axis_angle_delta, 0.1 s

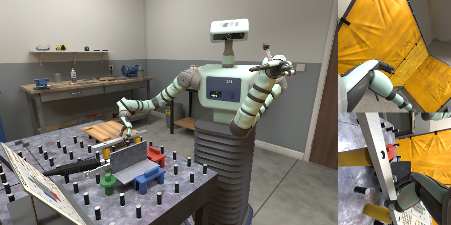R 455 -416 877, 57 -11 -81, 20 98 1, 25, tips 13 20 104, 18 57 105, 3 57 106. L 532 258 1267, 88 -46 -8, -47 -88 -5, 81, tips 13 10 103, 18 -89 104, 3 -89 105. Base. Camera 1181 337 1313, -81 -51 -28, -53 85 -1

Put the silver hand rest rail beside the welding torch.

right position: 0.0 0.0 0.0; rotation: -0.80 -0.21 -0.56 0.1; gripper: 1.0; thumb: 0.0 1.8 -0.5; index: -0.1 -1.3 -0.4; middle: 0.0 -0.8 -0.3
left position: 0.0 0.0 0.0; thumb: 0.0 0.0 0.0
base: 0.0 0.0 0.0
